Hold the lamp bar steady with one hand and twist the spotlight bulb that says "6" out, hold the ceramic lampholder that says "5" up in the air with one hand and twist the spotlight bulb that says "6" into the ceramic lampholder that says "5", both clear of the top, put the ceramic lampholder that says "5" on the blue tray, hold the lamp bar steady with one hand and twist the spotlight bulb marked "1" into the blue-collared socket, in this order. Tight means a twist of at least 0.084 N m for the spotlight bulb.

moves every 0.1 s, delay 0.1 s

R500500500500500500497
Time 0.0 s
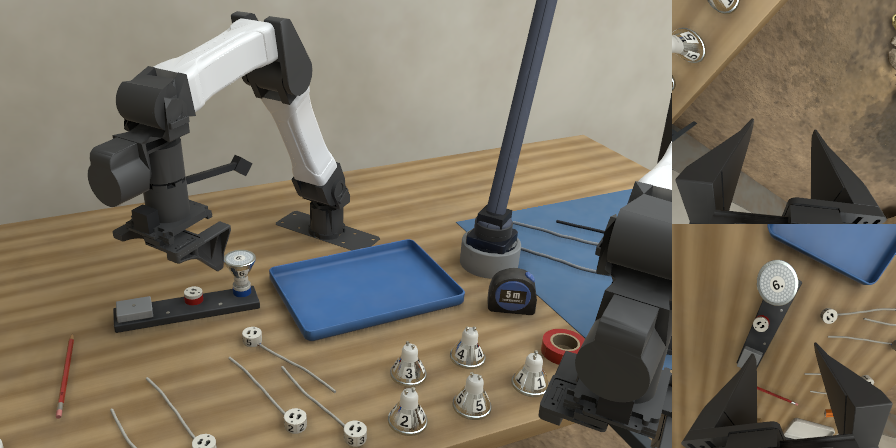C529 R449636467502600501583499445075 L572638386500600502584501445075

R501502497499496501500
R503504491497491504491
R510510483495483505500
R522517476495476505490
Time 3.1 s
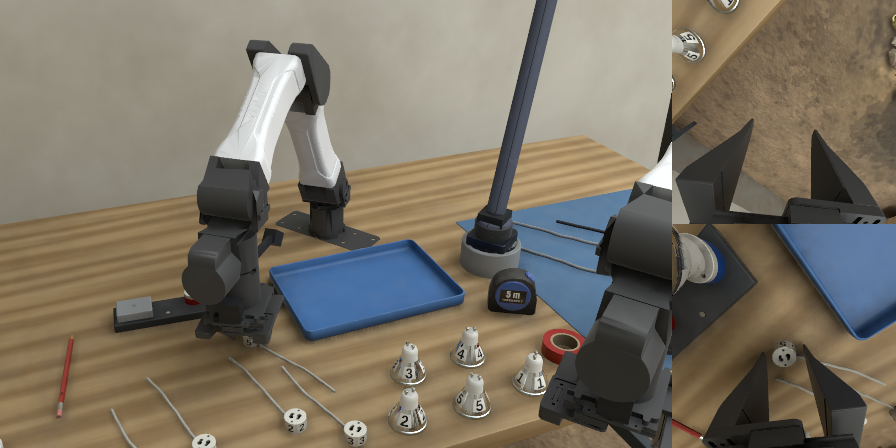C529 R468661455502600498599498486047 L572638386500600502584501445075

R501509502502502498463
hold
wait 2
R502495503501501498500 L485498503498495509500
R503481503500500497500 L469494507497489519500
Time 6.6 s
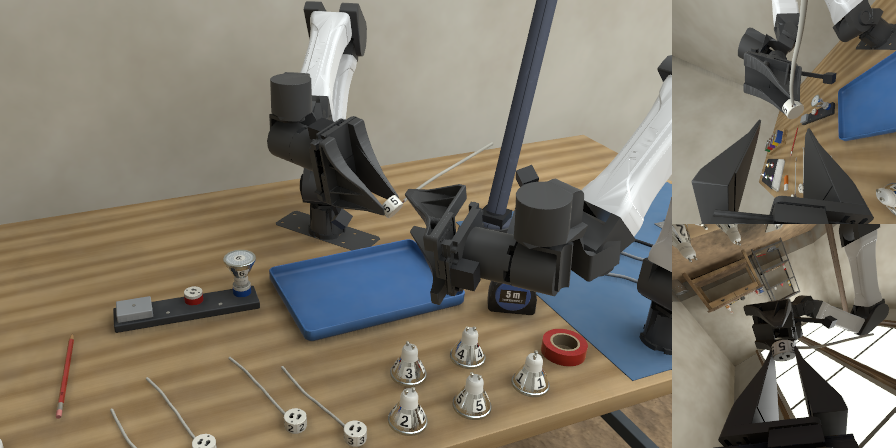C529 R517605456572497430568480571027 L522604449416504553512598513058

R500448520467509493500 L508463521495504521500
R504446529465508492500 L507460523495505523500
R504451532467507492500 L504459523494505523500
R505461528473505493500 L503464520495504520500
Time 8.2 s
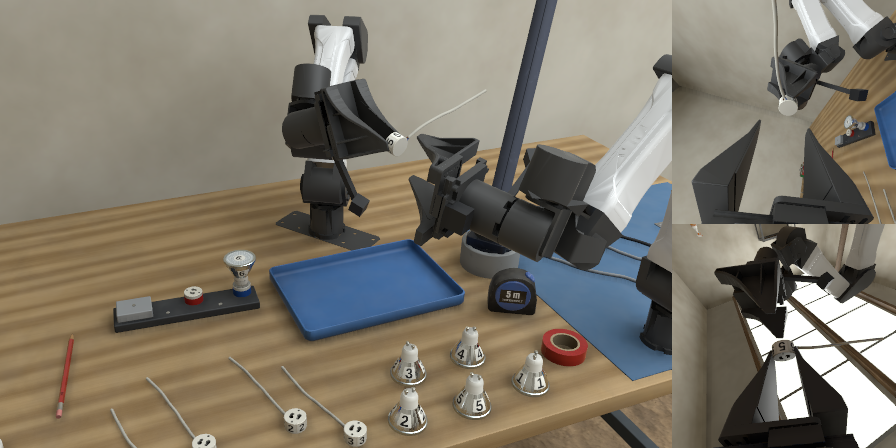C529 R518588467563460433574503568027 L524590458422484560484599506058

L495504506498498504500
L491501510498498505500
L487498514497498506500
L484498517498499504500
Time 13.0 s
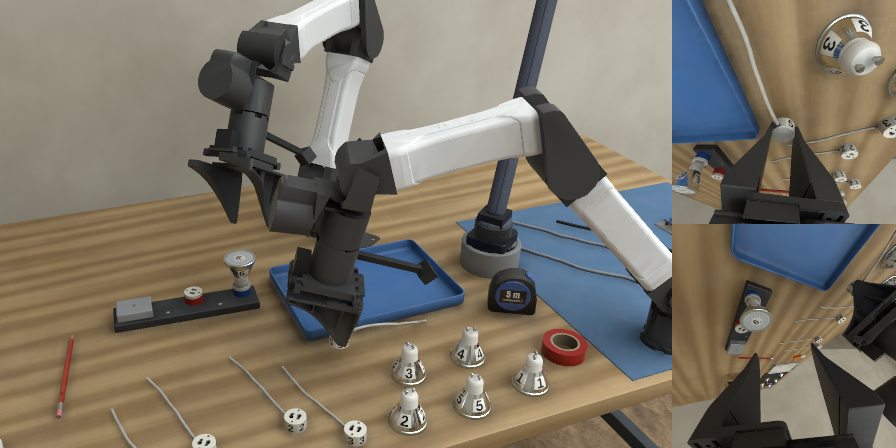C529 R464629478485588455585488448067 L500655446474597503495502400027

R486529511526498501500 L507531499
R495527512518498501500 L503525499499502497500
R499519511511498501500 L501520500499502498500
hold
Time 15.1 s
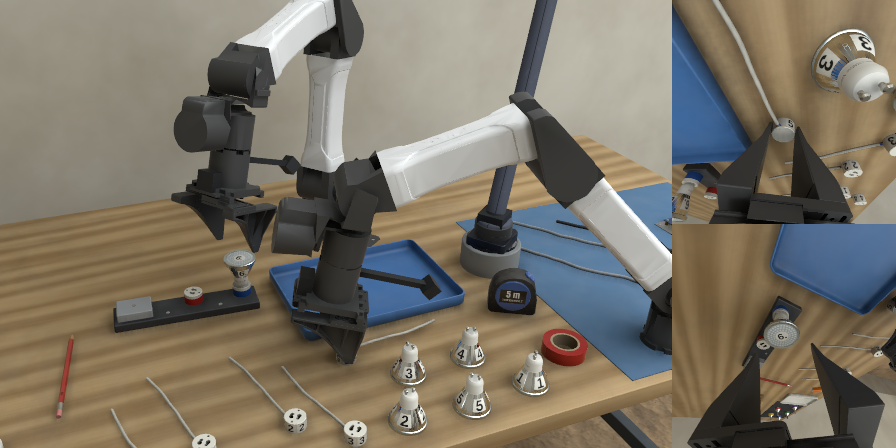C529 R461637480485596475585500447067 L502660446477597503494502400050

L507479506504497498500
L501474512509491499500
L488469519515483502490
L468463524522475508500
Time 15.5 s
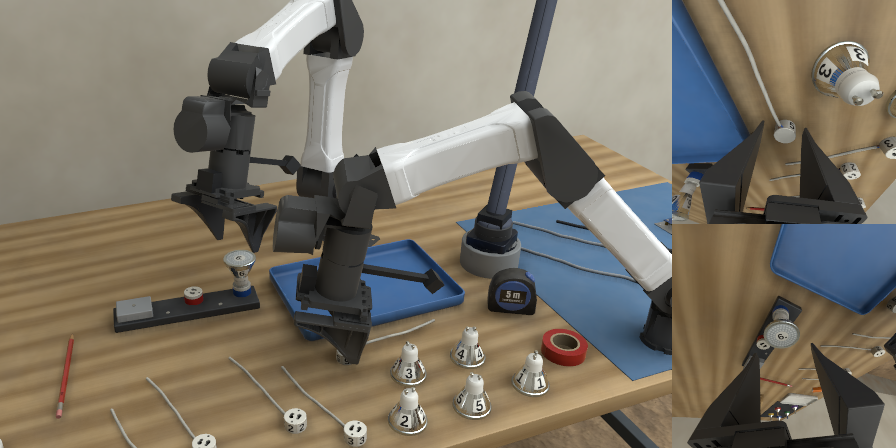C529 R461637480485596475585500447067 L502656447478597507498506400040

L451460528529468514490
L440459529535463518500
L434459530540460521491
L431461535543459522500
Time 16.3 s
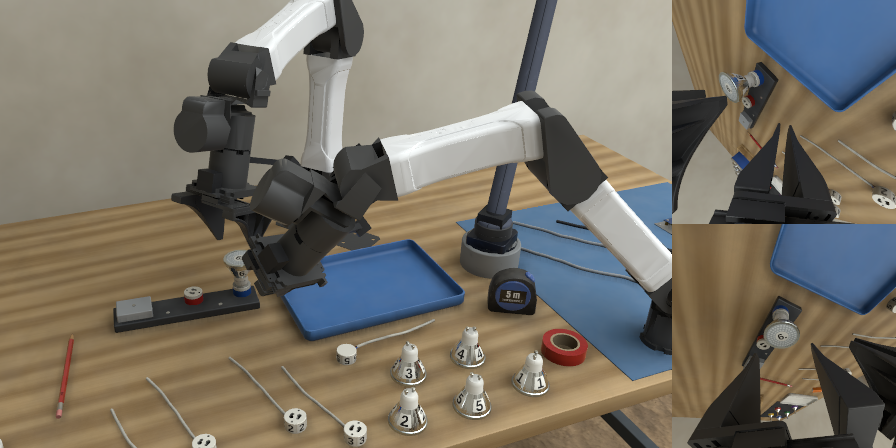C529 R461637480485596475585500447067 L474642462438573529546564439004

L457475531533468518495
L467491526526475513500
L477505519519481507500
L484506510
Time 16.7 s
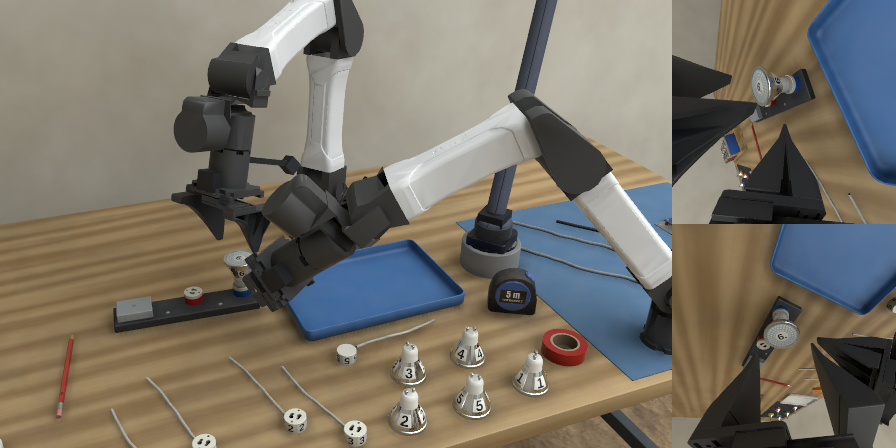C529 R461637480485596475585500447067 L467644471425560529552580470000

hold
hold
hold
hold
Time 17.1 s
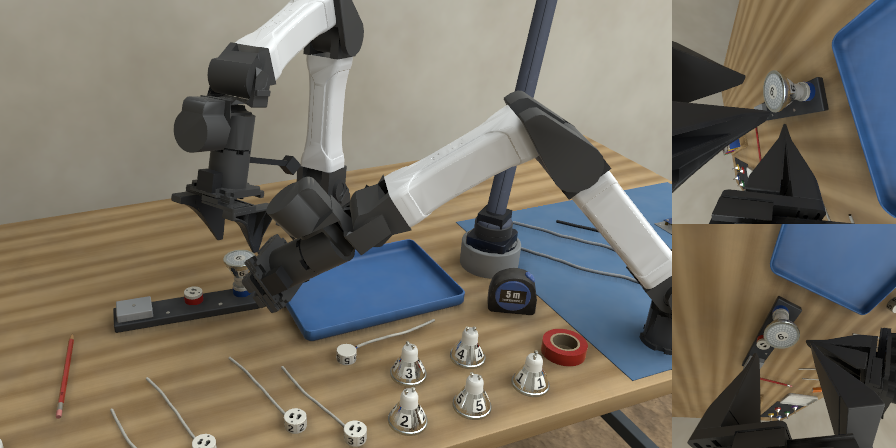C529 R461637480485596475585500447067 L464643472421555528550583477000

hold
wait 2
R498509500501501500500 L497514502499500498500
R495514498500503501500 L493518504497501498500
R496521500500504500500 L483525506496501498500
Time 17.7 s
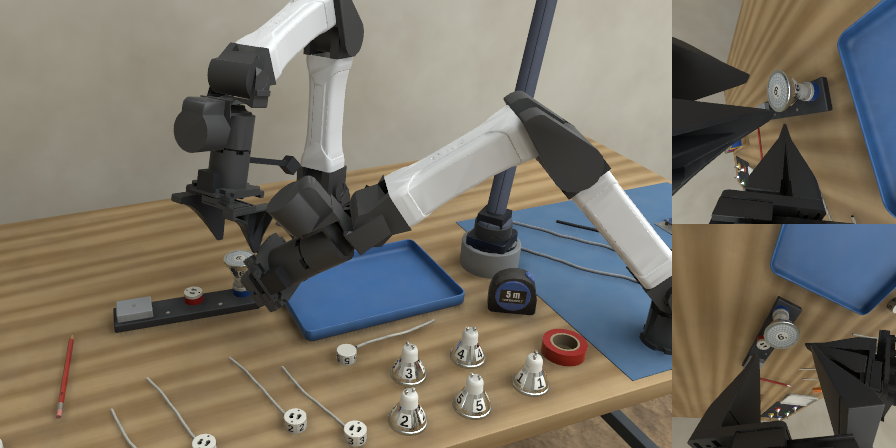C529 R461638480485596475585500447067 L463643472421555528550584478000

R497527501 L473532508
R499528503502503499500 L467535511
R499526504502503499500 L466535512499500498500
R498520502 L471532511500499499500
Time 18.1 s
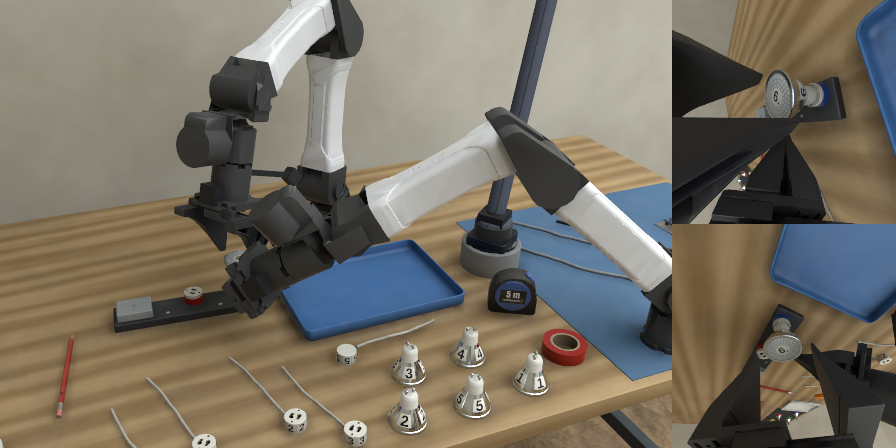C529 R460644482484596478583501445067 L455649474421554527549584475000

R503514500500501498500 L476528510500499501500
L490535508500499497500
L503545505499499492500
L512552500499499489500
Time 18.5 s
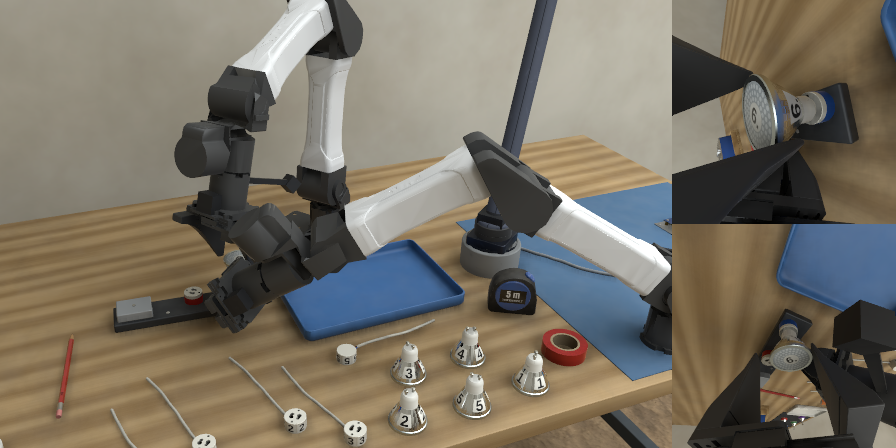C529 R460646482484596478583501444067 L450656476421555527550583475000

R503506498 L516553497498498487500
L518555496497498485500
R503506499500500498493 L519555496
L519554496
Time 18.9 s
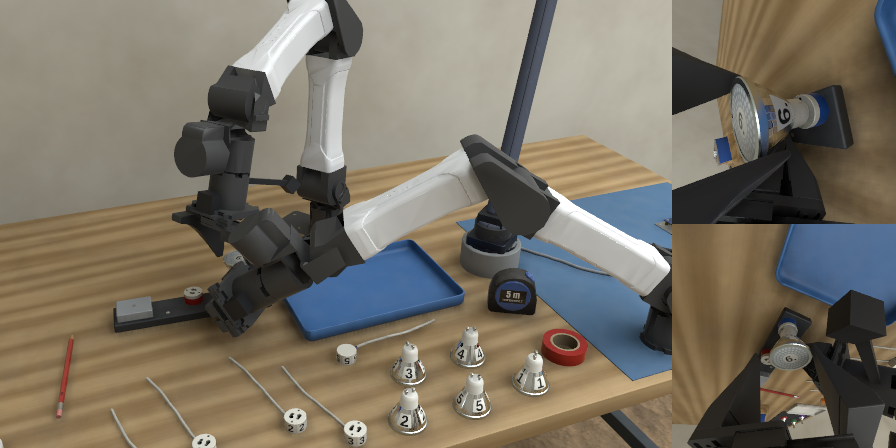C529 R460646482484596477583501444060 L450657476421556527550583475000

R503506499501500498493
L519554496497499485500
R502506500501501499493
R501505500
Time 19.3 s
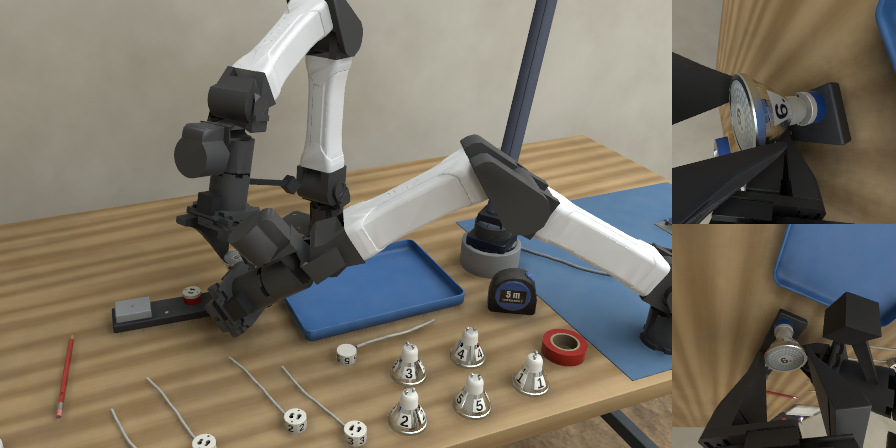C529 R460646482485596477583500445049 L450657476421556527550583475000

R501505500501501500493
hold
R501505500501499500493
R502505500500493499504
R503505500500485499500
R505505502501476498500
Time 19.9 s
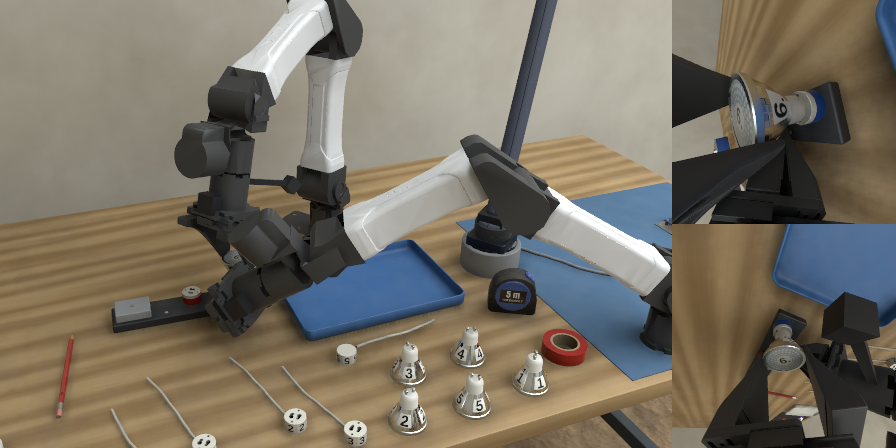C529 R460646482485596477584500445049 L450657476421556527550583475000

R506505504502470497500
R504502502501465498500
R502500500500462499500
R502499499500460499500
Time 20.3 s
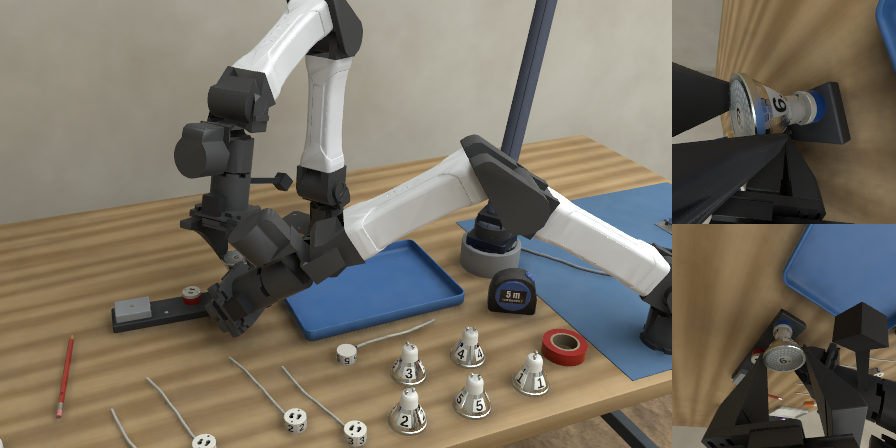C529 R461646482490596474594500465049 L450657476421556527550583475000

R503499499500458499500
R503499499500457499500
R503499499500457499500
R503499499500458499500
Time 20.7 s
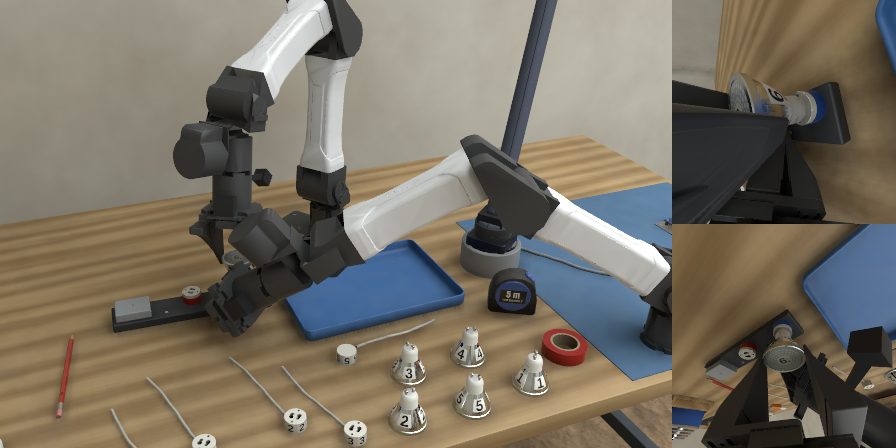C529 R461646482499596472600501498049 L450657476421556527550583475000

R504499499500460499500
R503499498500464499500
R503499498499470499500
R503499498499476499500
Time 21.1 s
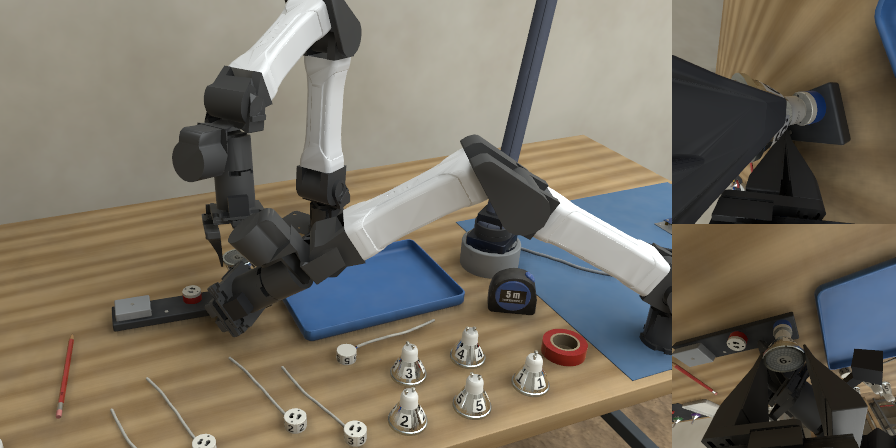C529 R461646482507596473595501531049 L450657476421555527550583475000

R503499498499483499500
hold
hold
R502499498500495498500
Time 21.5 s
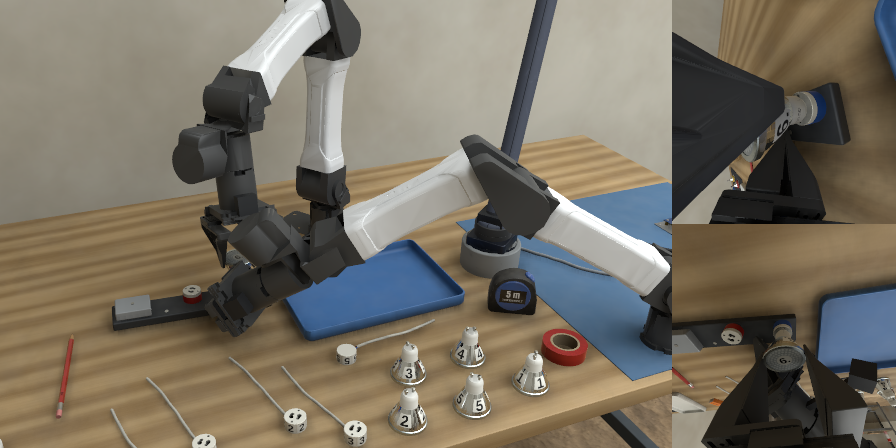C529 R461646482511596474590502544049 L450657476421556527550583475000

hold
hold
R502495498499498499500
R501491499499499500500
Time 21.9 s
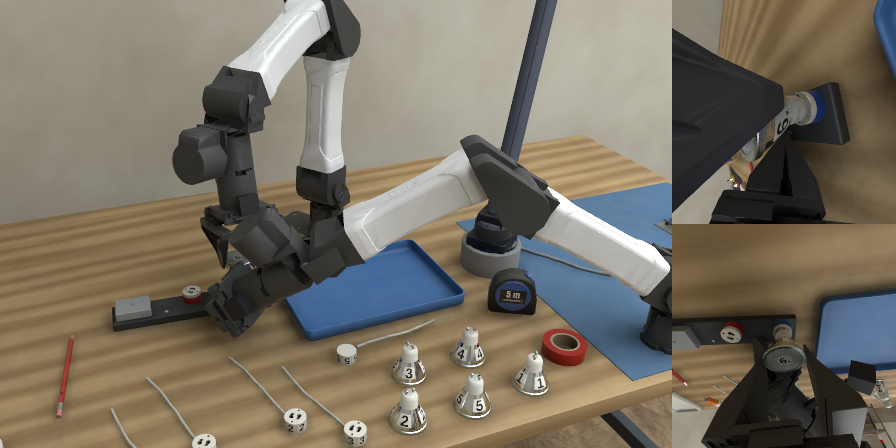C529 R461646482511596475588502547049 L450657476421556527550583475000

R501488500499500500500
R501485500
R501483499
R501483498498500500500
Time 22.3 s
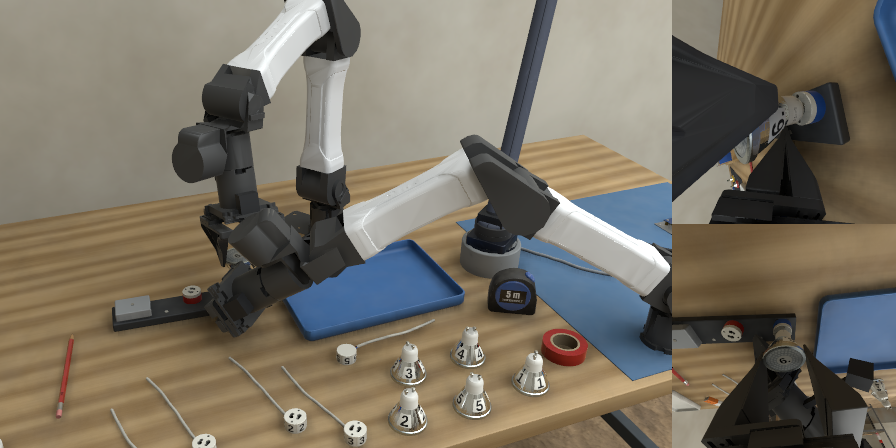C529 R461645482511596475589502547049 L450657476421556527550583475000

R500484498
R500486498
hold
R500489497497500501500
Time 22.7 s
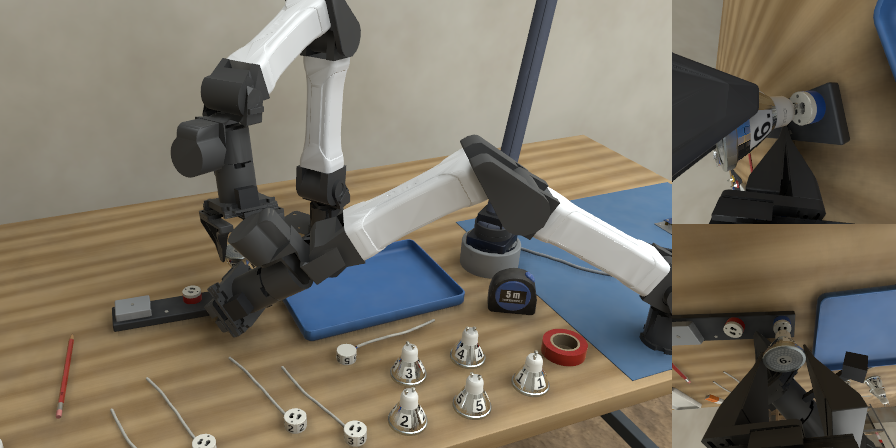C529 R461643482511596475589501546049 L450657476421556527550583475000

R500490497
hold
hold
hold
R501491498498500500500 L510517499499499493500
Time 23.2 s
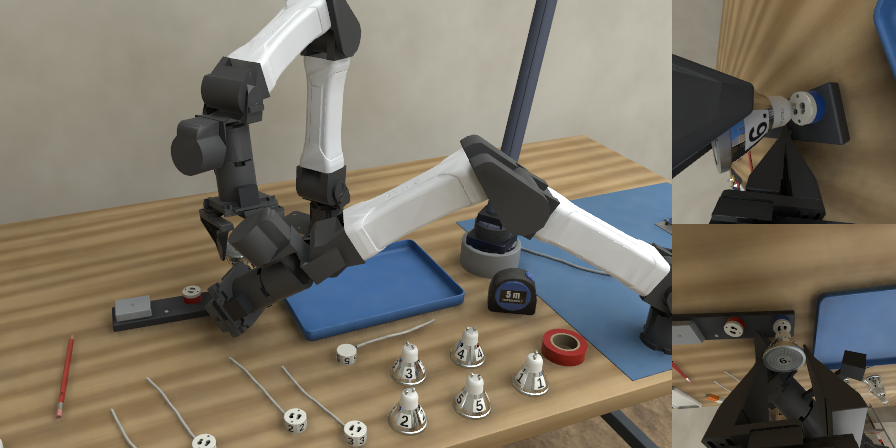C529 R461643482511596475589501546049 L450657476421555527550583475000

R501491500 L502486501501500499500
R502489501499500500500 L501476502501500501500
R502487501499500499500 L501473502
R501483499 L505474499500501500500
R500479497498500500500 L508474496499502501500
R499478496497500501500 L513467493499503502500
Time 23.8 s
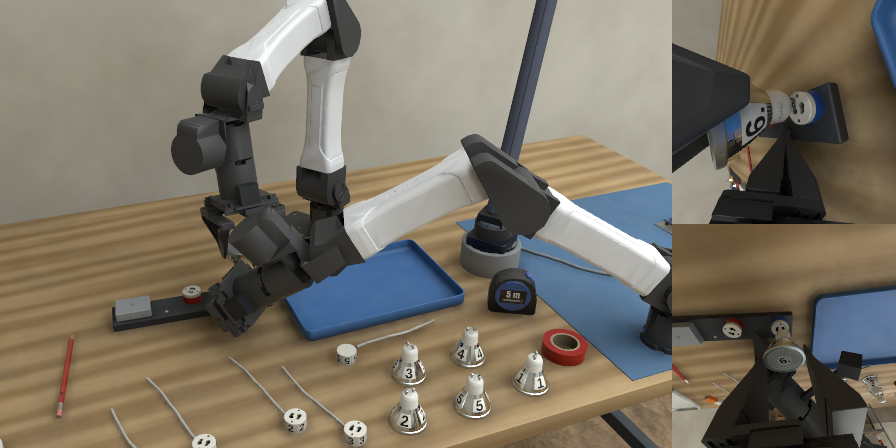C529 R461641483512596476589500546049 L451656476422556528551583476000

R500480496 L520461493498504504500
R500484497 L536467490495507499500
L551476485491510494510
R501490499498500500500 L562485480485516489508
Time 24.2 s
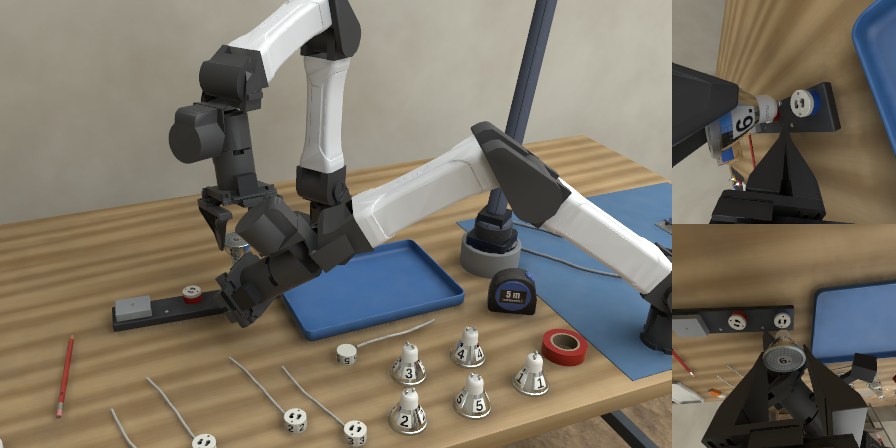C529 R461638482511596475589501546049 L457650474423557529551582472000

R501492499 L569492474479521486512
L567492466471526485500
L564492459465530485510
L563498455462534482500
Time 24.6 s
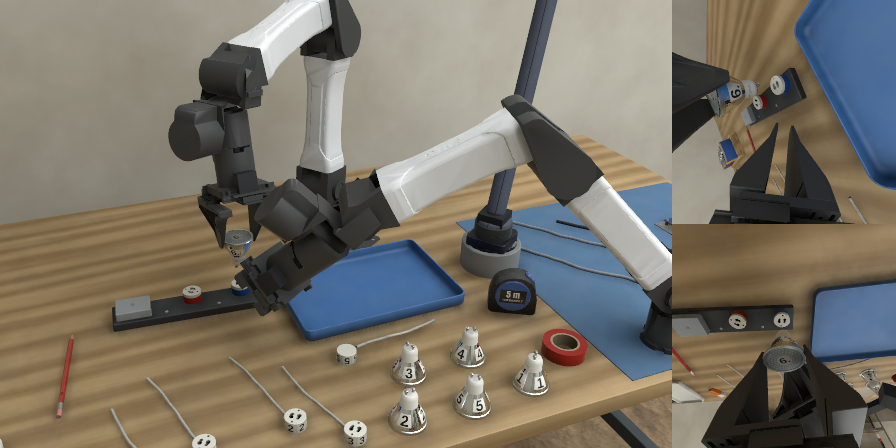C529 R461637482512596476589501546049 L472647467434570528553570451025

L559500453460537482509
L556492456458538484500
L556490461458539485509
L558499466461536483500
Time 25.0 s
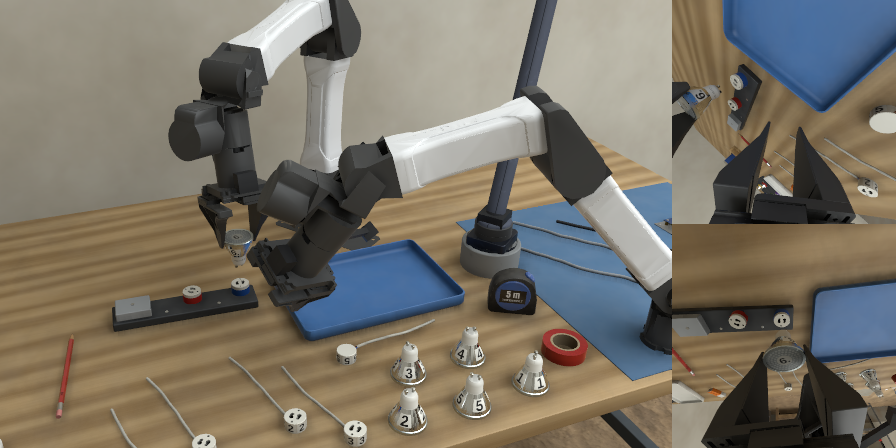C529 R461637482512596476589501546049 L483644456449584518539542418044

L555505468465533483504
L545507475471527487500
L534506482478522492500
L524506487484515495500
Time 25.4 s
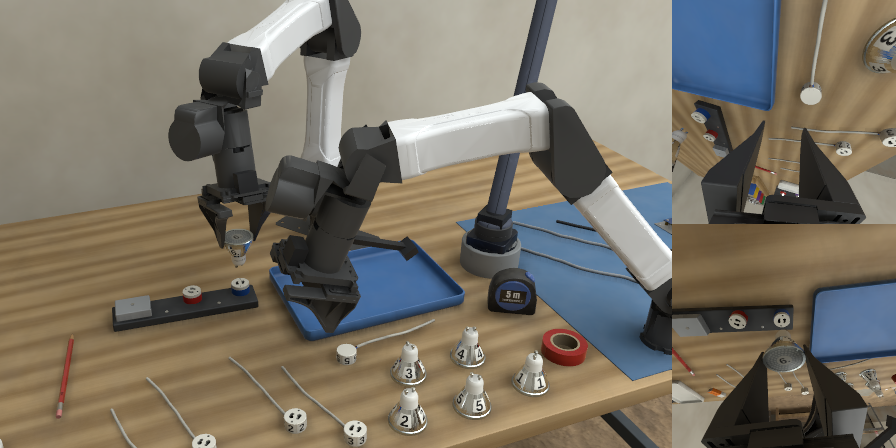C529 R461637482512596476589501546049 L496648448465594504518510402048

L515504491490510497500
L506500494
hold
hold
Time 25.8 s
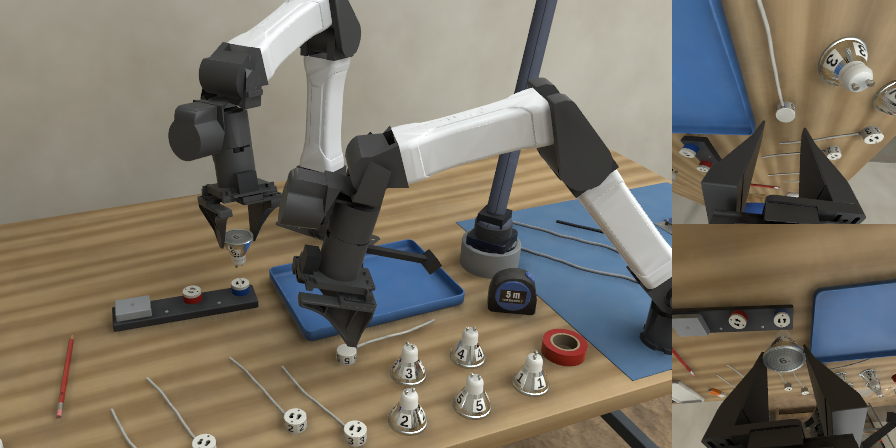C529 R461637482512596476589501546049 L502652446472596498509501400048

hold
hold
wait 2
L493494500499498506500
L488499501499496507500
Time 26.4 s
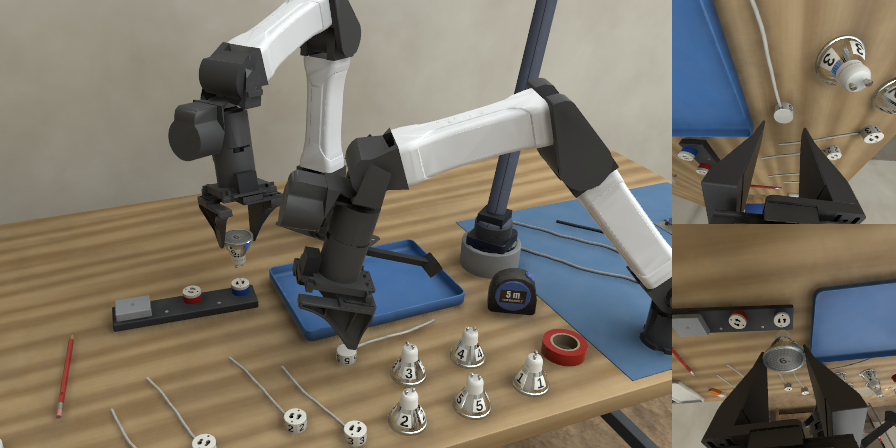C529 R461637482512596476589501546049 L502652446472596498508500400048

L490513501500495506500
L494526502500495503500
L499530502500496500500
L501527502500497499500
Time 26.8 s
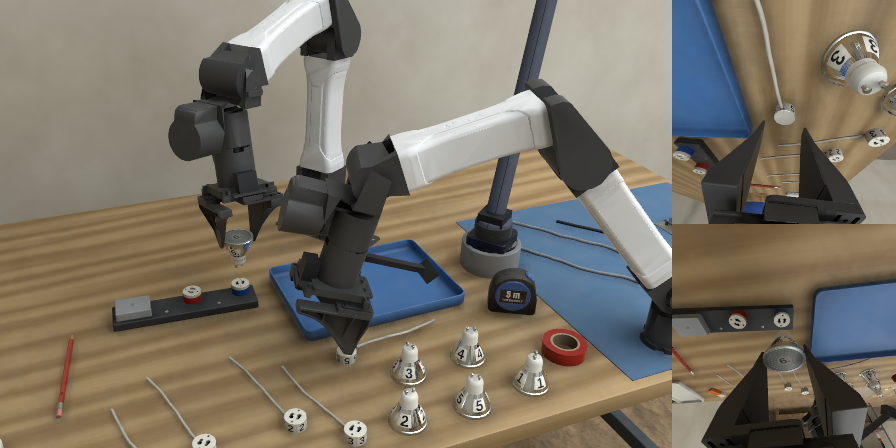C529 R461637482512596476589501546049 L501656446469595497511501401048

L500521501
L499517501
L500515501
hold
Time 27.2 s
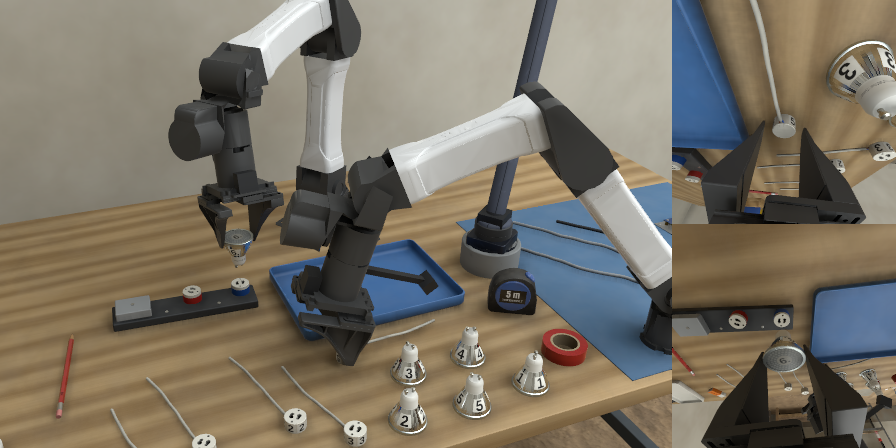C529 R461637482512596476589501546049 L501660446469595497512501401048

hold
hold
hold
L502511501500499498460
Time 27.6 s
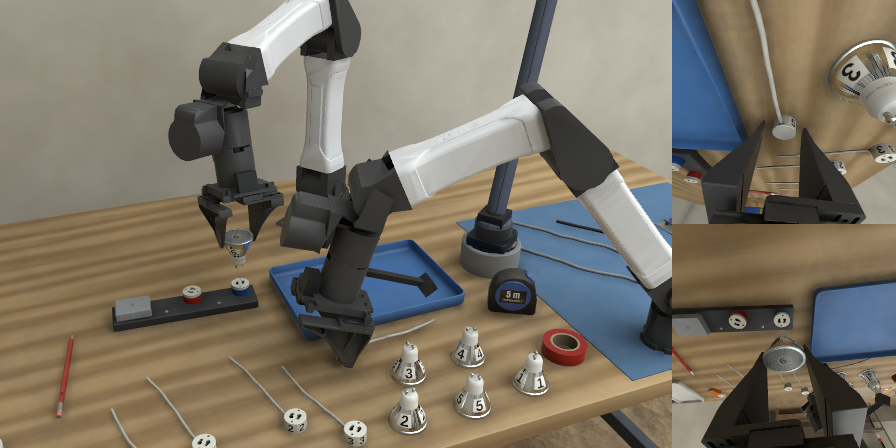C529 R461637482512596476589501546049 L501660446469595497512501401048

L502511501500499497460
L502511501500499497463
hold
hold
L502510501
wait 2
R516493496493497494500 L503494502500499498500
R532490493487494488500 L504478503501499500500
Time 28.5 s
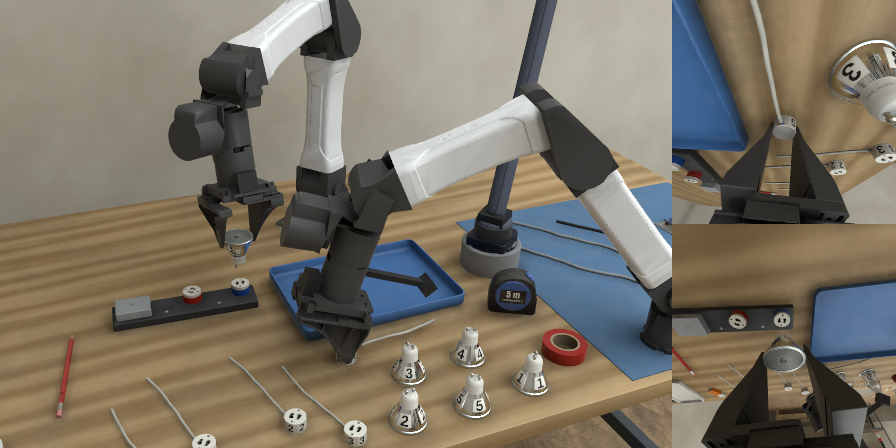C529 R461637482512596476589501546049 L501660446469595497513501401027

R548478488476491483500 L503464508506498502500
R560466485467490480500 L500452514513498505500
R568452482459490477500 L502440520522496509500
R573441479453491476500 L508431525531494513500
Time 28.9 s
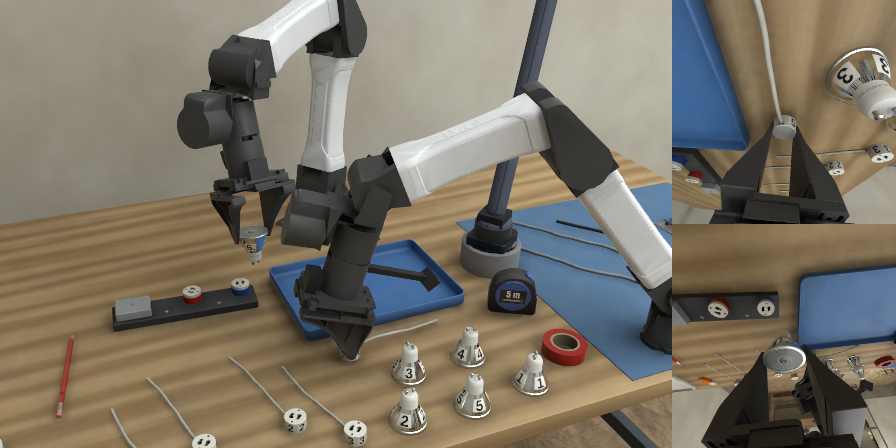C529 R471632481524588460586499551049 L502656447470595501513505401027

R573435479451492475500 L517422524539490517500
R572432480451492475500 L527419522546488518500
R569431483452491477500 L535420521551487518500
R566430485453491479500 L536421522554487519500
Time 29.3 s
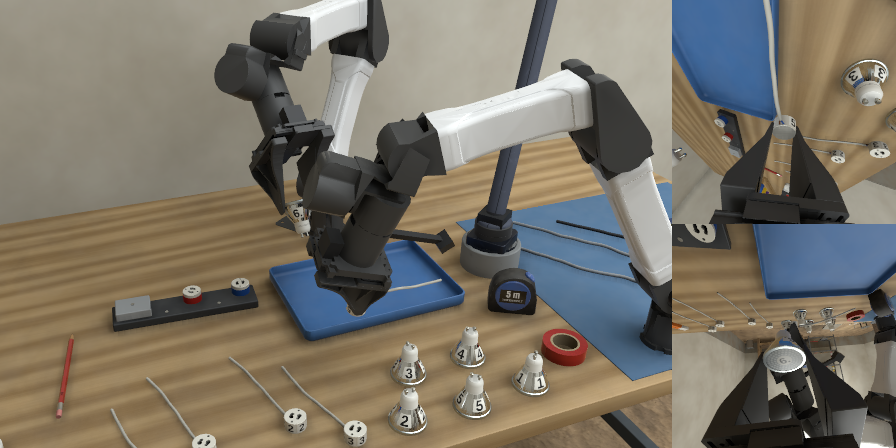C529 R490616477541557429583508555049 L507637451456586526519537409027

R560430488453493482500 L537420523556487520500
R556431490454495483500 L537418522556488520500
R555435493456494482500 L538417520554488521500
R554440495459493481500 L537418517551489521500
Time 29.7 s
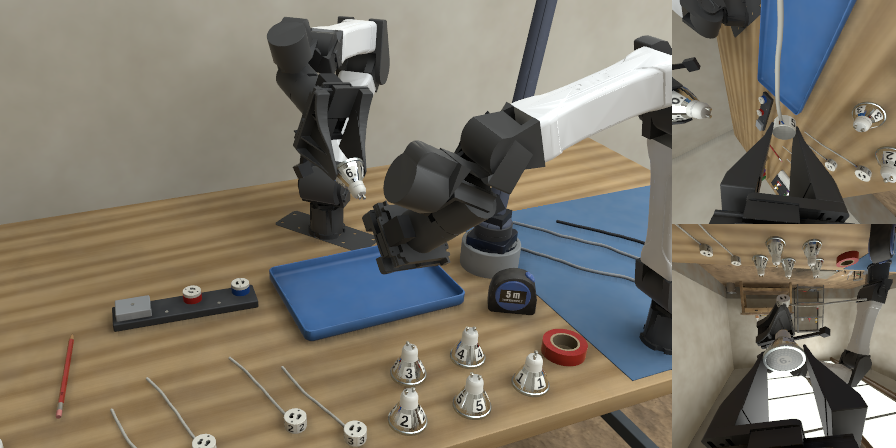C529 R509601477555519418580519557049 L520620454438559551524577440027

R552454494467492482500 L538424515546491520500
R548469492477492484500 L538430514542493518500
R535480490484495489500 L536439513536495516500
R522486489489499494500 L534448512532496514500
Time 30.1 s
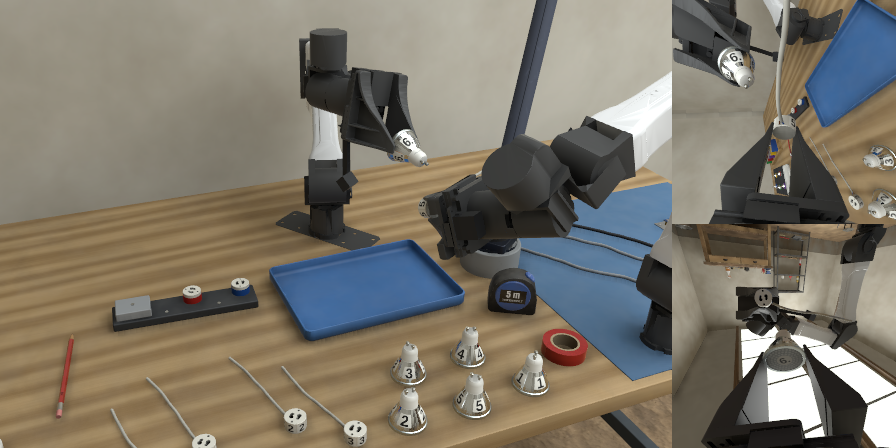C529 R527594477567490427573523564049 L531603457423525558516597479027

R509489489 L529459510527496511500
L524467507522496509500
L518475504517496507500
L513481503512497505500
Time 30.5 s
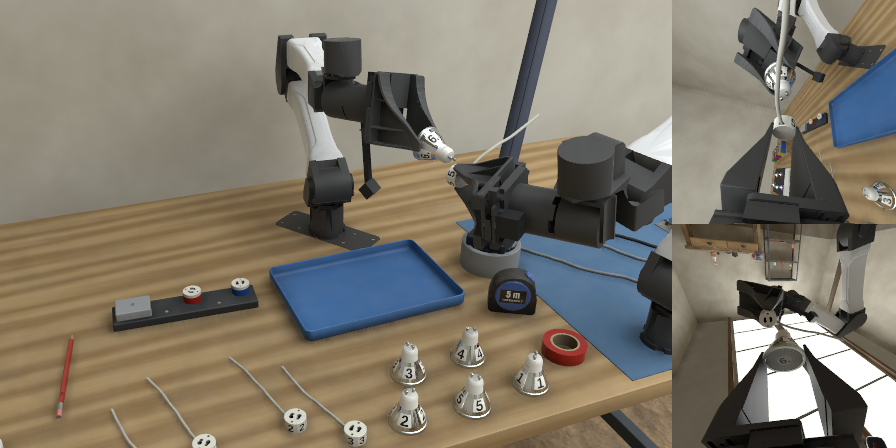C529 R532592475568485428573524564049 L539596460418504557509599505027

hold
hold
hold
hold
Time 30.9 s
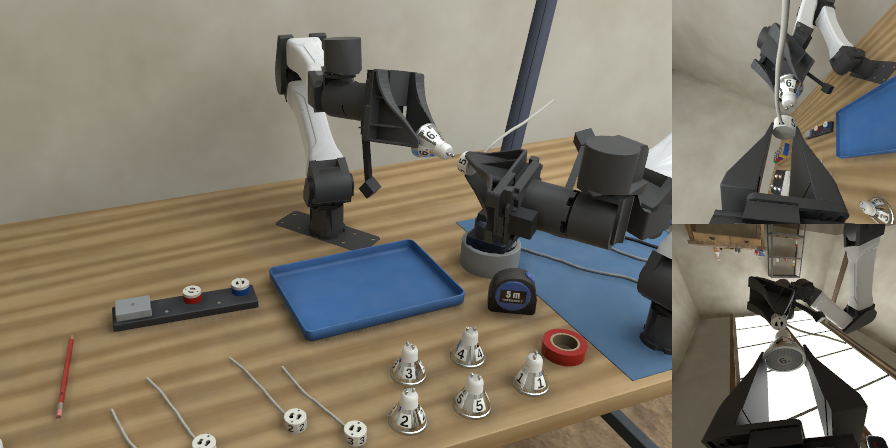C529 R531591475567483428574524563049 L541592461417498556506599513027

hold
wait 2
R501496497497500498500
R502493495497500497500
R503486493495500496500
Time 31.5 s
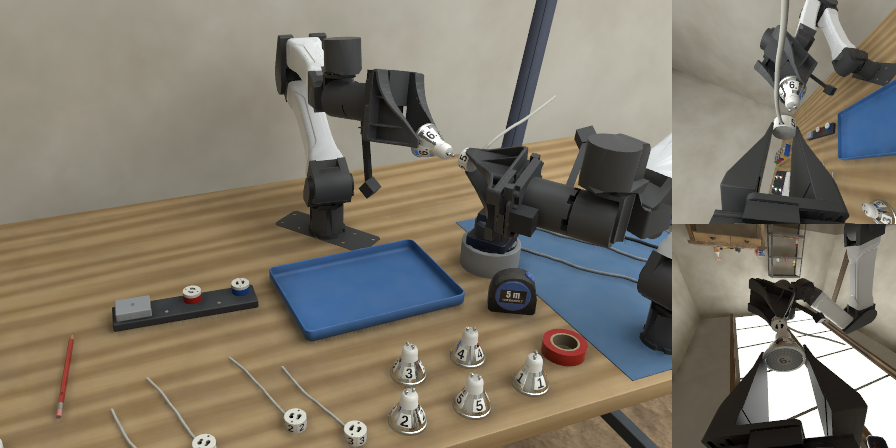C529 R531591475567483428574525562049 L541592461417497556506599513027

R504481492494500495500
R505480492
R505481492
R504483493
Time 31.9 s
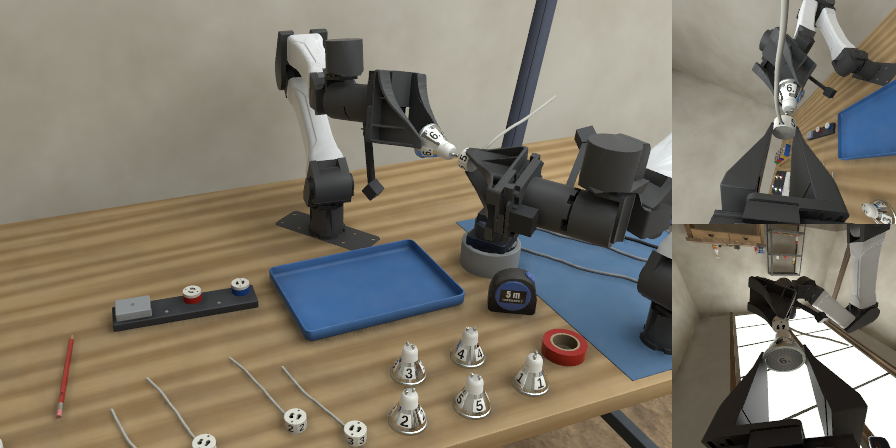C529 R532590472567481428574524563049 L541592461417497556506599513027

R503484494495501497500
hold
hold
hold
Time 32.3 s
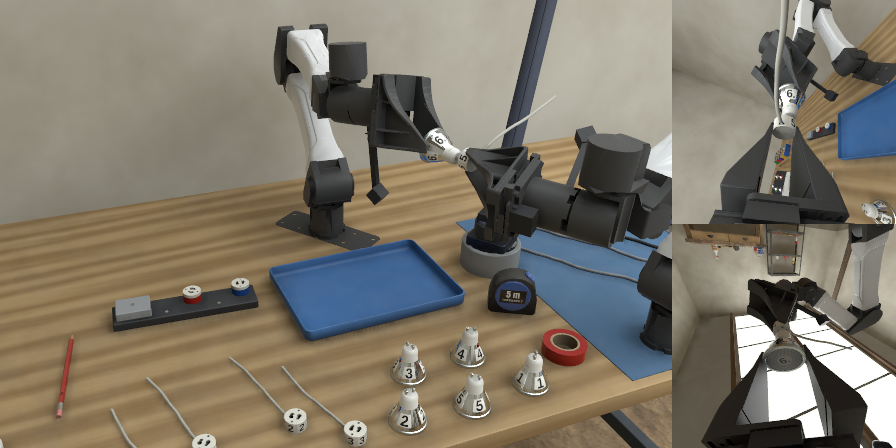C529 R534591471567481428574523563049 L541592461417497556506599513027

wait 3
R497482500495502497500
R494480500494503497500
R493479500
R493477501493503497500
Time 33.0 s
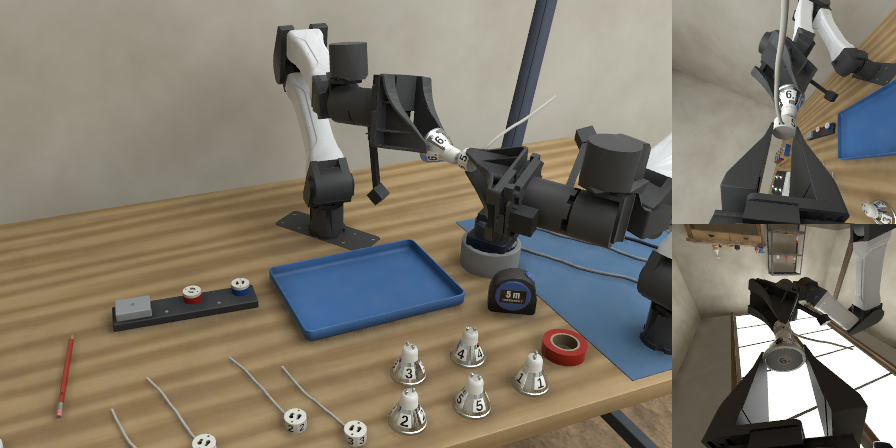C529 R533590470566480427575523562049 L541592461417497556506599513027

R494477502
R494477502493502497500
R495478502
hold
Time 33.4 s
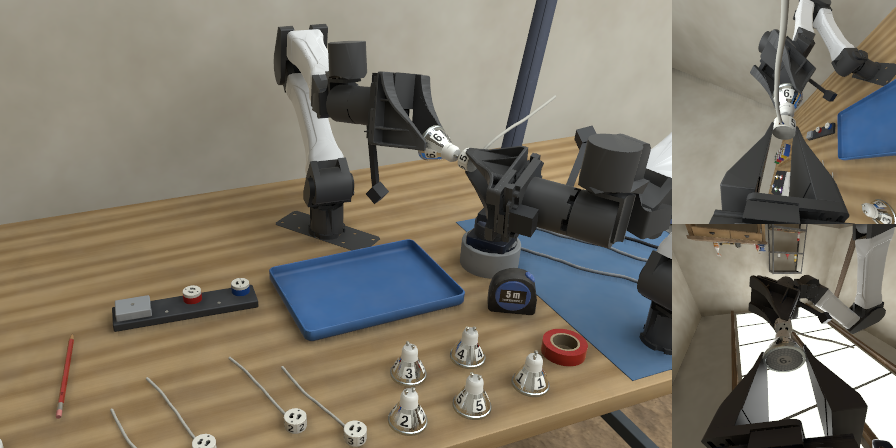C529 R532589470565479427576524561049 L541592461417497556506599513027

R497479502
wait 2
R499482502493501495500
R500485504492501493500
R501490505491500491500
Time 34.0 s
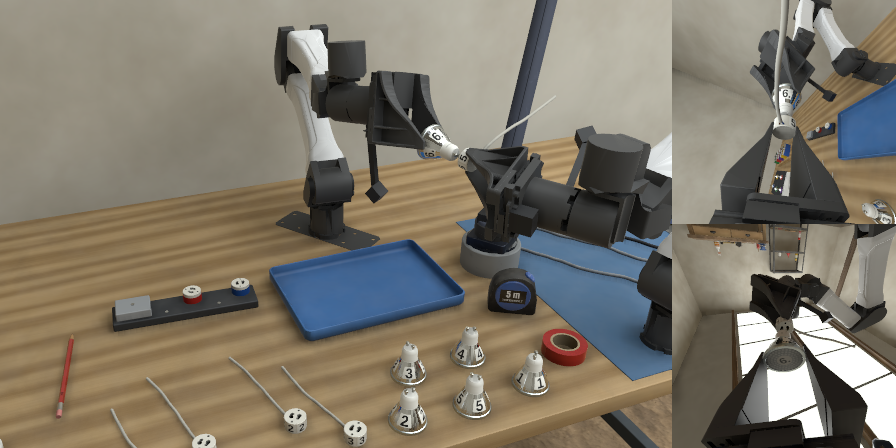C529 R532588471565477427576524560049 L541592461417497556506599513027

R501499505493500491500
R502506504495500492500
R501505504497500493500
R501498503
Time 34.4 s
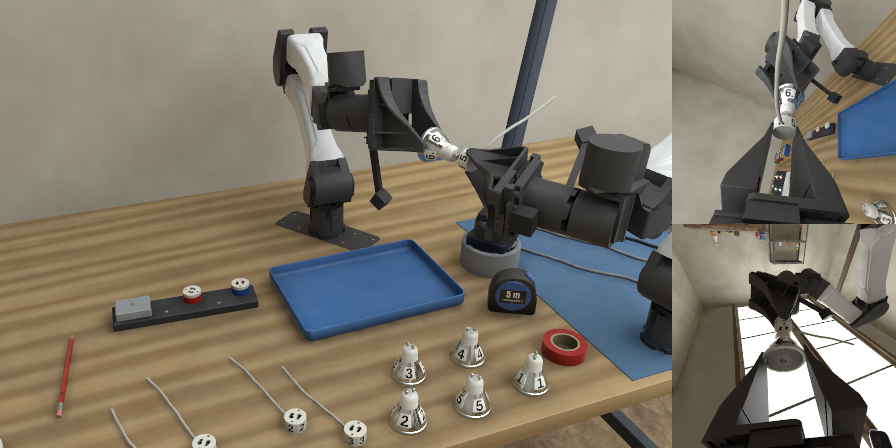C529 R533591471564472428577521560049 L541592461417497556506599513027

hold
R499492502
hold
hold
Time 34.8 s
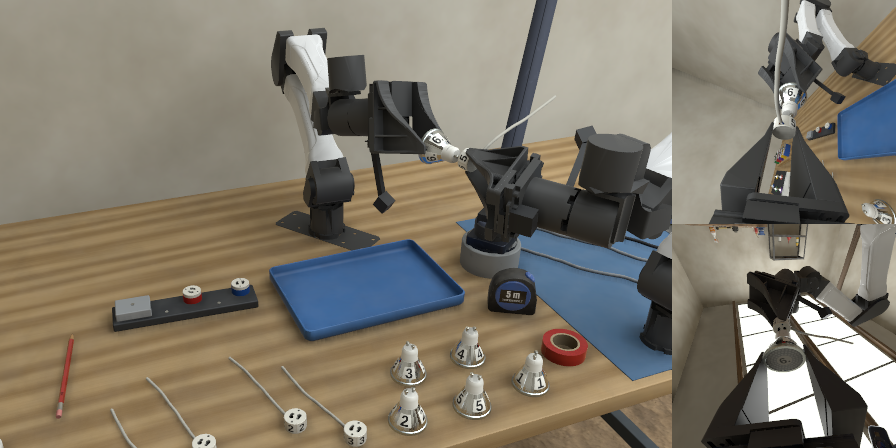C529 R533591472563470429577521560049 L542592461417497556506599513027

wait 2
R499499501500500502500
R499499500501499506500
R499498498503499509500
R500493497503499510500
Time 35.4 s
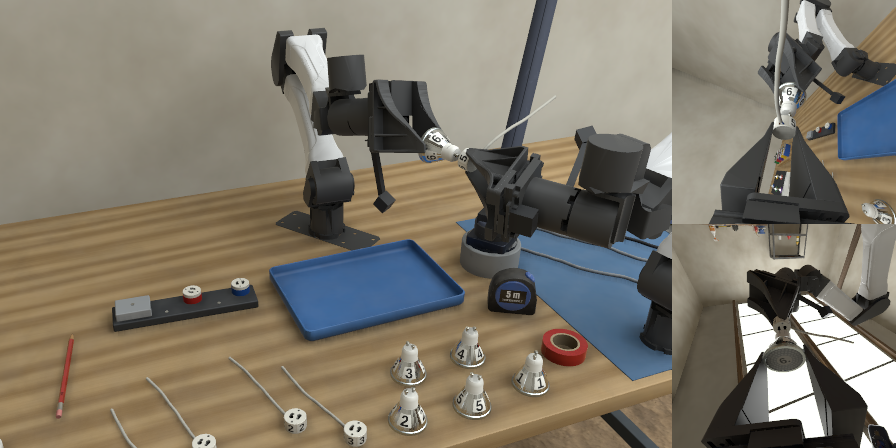C529 R533592471564472428577521560049 L542592461417497556506599513027

R500486497501499508500
R500485498
R499491498
R499495499
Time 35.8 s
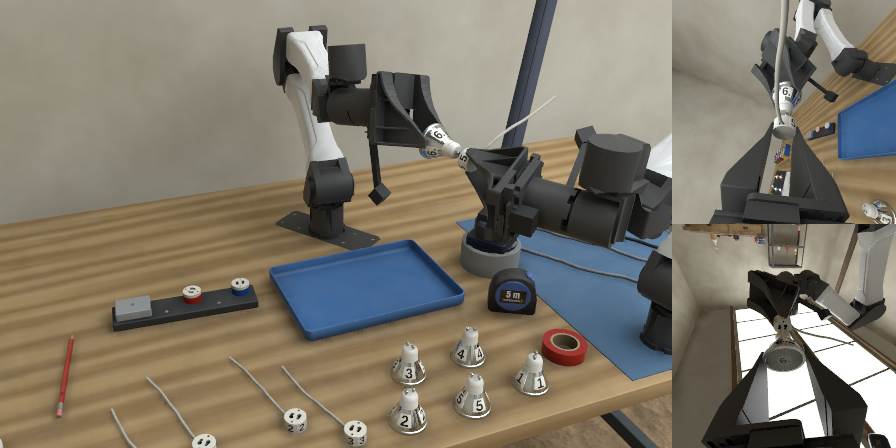C529 R533588471566477428575525561049 L542592461417497556506599513027

hold
R500495500499500502500
hold
hold
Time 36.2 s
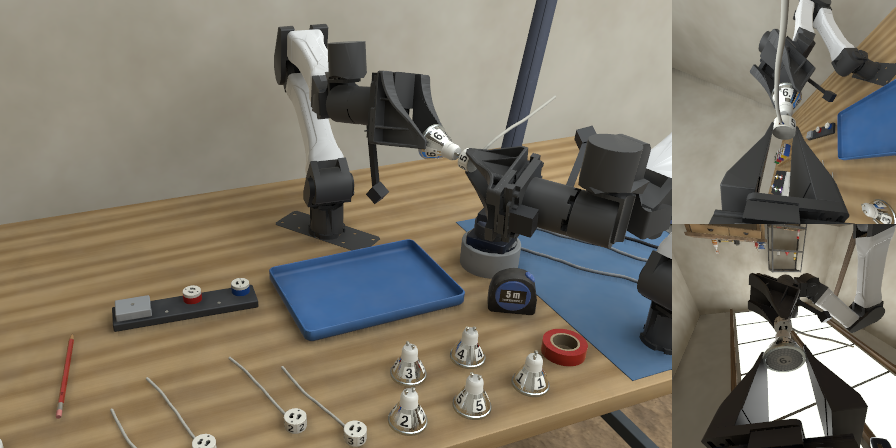C529 R533589470566479428575525561049 L542592461417497556506599513027

hold
hold
R500486499496501499500
R501483498495501498500
R501482497494501498500
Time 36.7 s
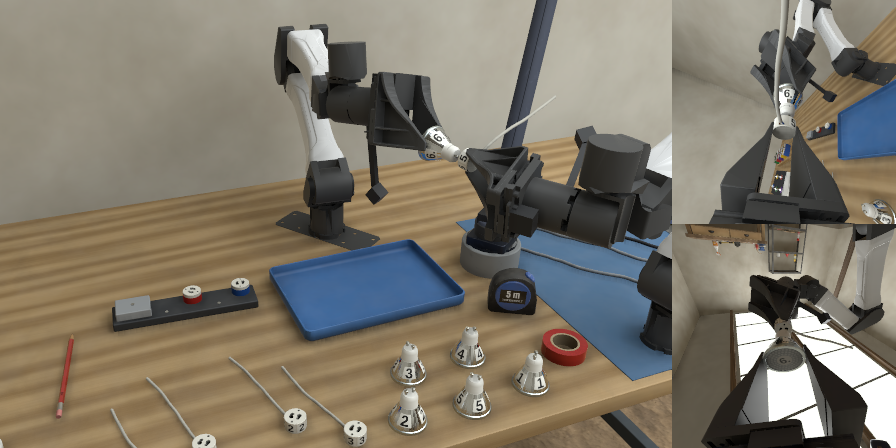C529 R533590470566480428575525562049 L542592461417497556506599513027

R502481497
R502479498
R502479498
R501479498
